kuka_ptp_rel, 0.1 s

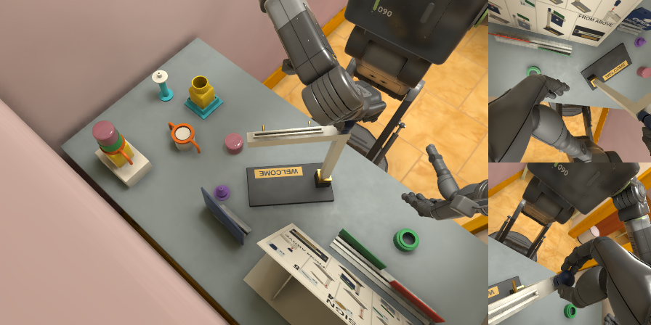R joints 112 2 -106 60 -26 101 67, 401 40 1173, -2 7 -100, -98 18 4, 21, tips 15 27 124, 24 62 125, 6 65 126, -10 42 56, -22 42 51. L joints 70 46 -40 88 103 -115 88, 423 216 1165, -55 -70 -45, -45 -20 87, 96, tips 15 12 123, 21 -106 124, 4 -106 125, -13 -107 122, -28 -104 102. Torso joints 369. Base. Camera 852 111 1826, -34 -26 -90, -59 81 0

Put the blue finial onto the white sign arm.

R: PTP_REL {A1 1.44, A2 3.79, A3 -1.32, A4 5.46, A5 1.18, A6 -8.78, A7 9.14}
R: GRIP(6.5)
L: PTP_REL {A1 0.00, A2 -0.01, A3 -0.01, A4 -0.05, A5 -0.02, A6 -0.01, A7 -0.05}
